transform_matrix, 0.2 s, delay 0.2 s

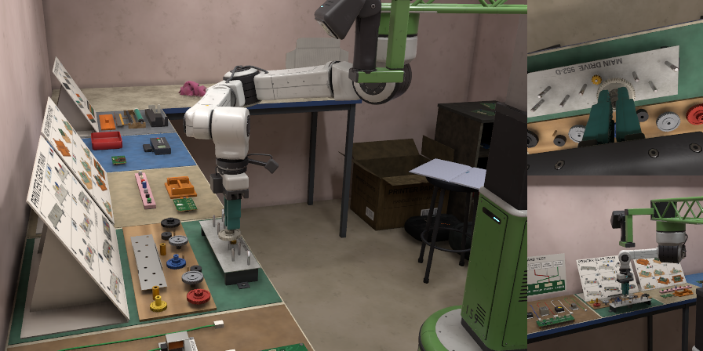R 692 110 104, 0 0 -100, -16 99 0, 10. Base. Camera 806 1259 626, -15 -93 -34, -99 15 2
matrix: -0.988 -0.156 -0.001 0.692 -0.156 0.988 -0.001 0.110 0.001 -0.001 -1.000 0.104; gripper: 0.010
base: 0.000 0.000 0.000

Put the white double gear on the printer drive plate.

matrix: -0.988 -0.156 -0.001 0.692 -0.156 0.988 -0.001 0.110 0.001 -0.001 -1.000 0.098; gripper: 0.000
